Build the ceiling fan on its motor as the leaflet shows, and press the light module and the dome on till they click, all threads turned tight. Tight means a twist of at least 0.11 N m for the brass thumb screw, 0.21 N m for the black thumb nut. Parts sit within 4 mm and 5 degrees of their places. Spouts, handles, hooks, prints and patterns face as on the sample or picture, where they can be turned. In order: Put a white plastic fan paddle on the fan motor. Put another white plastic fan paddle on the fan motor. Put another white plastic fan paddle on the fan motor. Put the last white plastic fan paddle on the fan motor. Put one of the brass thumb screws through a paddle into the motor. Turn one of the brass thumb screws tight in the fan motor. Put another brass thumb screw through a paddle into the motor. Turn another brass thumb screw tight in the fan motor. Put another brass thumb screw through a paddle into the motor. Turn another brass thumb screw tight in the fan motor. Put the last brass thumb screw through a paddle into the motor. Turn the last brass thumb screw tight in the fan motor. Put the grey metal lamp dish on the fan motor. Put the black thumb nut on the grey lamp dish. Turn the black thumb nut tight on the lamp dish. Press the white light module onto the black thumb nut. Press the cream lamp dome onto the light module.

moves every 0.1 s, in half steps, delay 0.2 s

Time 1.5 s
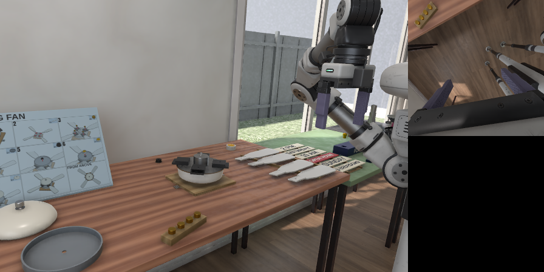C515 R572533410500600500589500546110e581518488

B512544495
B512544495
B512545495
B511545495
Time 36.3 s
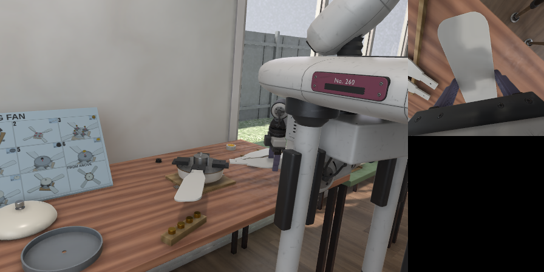C515 R573601532500599514498514401078e652544481

R494508498
R492506498
R492506500
R490504502
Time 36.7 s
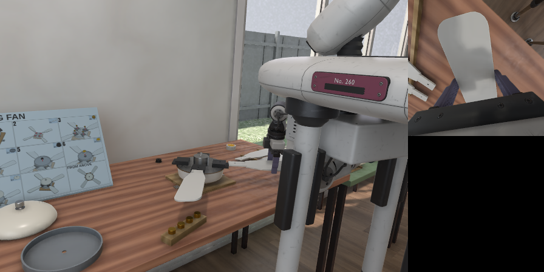C515 R571603532500599514498514401078e651544482

R488502503
R490500504
R496500508
R496498506500502498500
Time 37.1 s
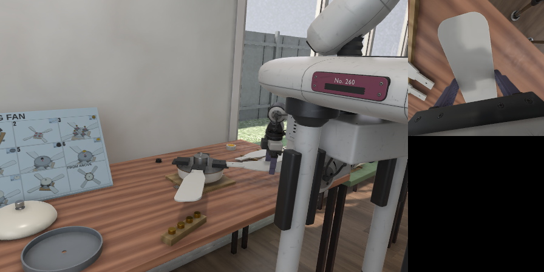C515 R569604532499599514498514401078e650544484

R496498498500506500500
R496498492500508500500
R496498490500508500500
R494498490500508500500
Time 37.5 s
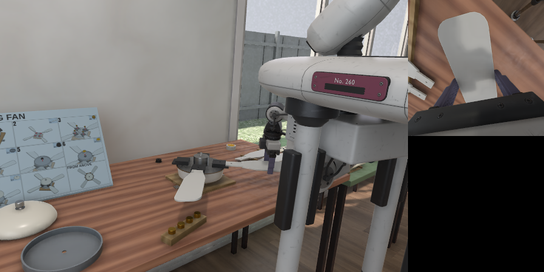C515 R568604533500599514497514401078e649544485

R494498490500508500500
R492498490500506500500
R492498492500506500500
R494500492500506502500
